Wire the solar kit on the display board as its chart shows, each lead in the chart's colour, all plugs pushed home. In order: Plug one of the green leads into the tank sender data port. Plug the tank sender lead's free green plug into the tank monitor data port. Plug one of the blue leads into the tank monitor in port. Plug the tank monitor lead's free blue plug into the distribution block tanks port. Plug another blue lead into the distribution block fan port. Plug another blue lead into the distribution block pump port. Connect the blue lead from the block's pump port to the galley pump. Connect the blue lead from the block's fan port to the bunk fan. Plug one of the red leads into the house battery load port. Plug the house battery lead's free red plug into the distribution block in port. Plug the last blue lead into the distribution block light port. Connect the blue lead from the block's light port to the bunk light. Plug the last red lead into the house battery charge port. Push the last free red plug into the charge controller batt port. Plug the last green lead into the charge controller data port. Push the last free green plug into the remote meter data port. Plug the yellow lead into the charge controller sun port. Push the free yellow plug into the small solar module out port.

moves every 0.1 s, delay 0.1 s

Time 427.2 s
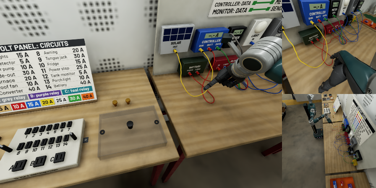C545 R580582350462591519576518562072t515488623i515605624m506544574r490540566l478539559e624550257 E488545

R506509486500495498500e503499479
R502502495
hold
hold
hold
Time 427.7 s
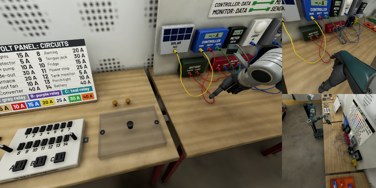C545 R584586344464592516571515569072t515488623i515605624m506544574r490540566l478539559e625549247 E488545

hold
hold
hold
hold
hold
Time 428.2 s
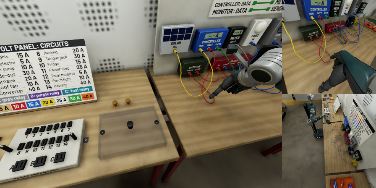C545 R584586344464592516571516569072t515488623i515605624m506544574r490540566l478539559e625549247 E488545

hold
hold
hold
hold
hold
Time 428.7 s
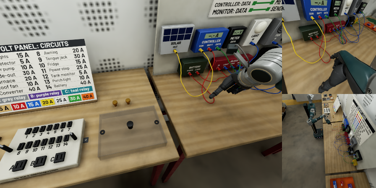C545 R584586344464592516571516569072t515488623i515605624m506544574r490540566l478539559e625549247 E488545

done
